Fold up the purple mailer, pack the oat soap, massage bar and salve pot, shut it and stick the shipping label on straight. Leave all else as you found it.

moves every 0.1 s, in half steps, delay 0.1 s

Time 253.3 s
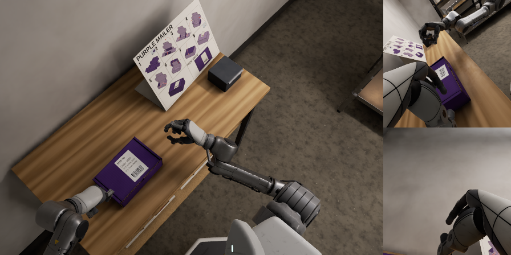C565 R485788376407535509472415544009t517533623i518569624m507547580r489543571e611818322 L430791309500600500436500423020t516475622i517423624m507453580r489456571e402740205

hold
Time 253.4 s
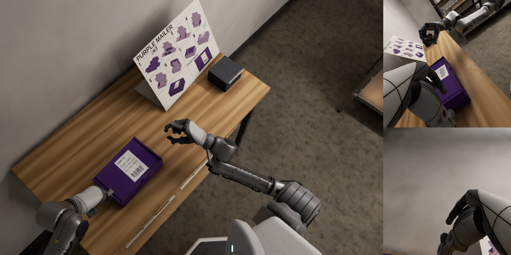C565 R485788376407535509472415544009t517533623i518569624m507547580r489543571e611818322 L430791309500600500436500423020t516475622i517423624m507453580r489456571e402740205

done
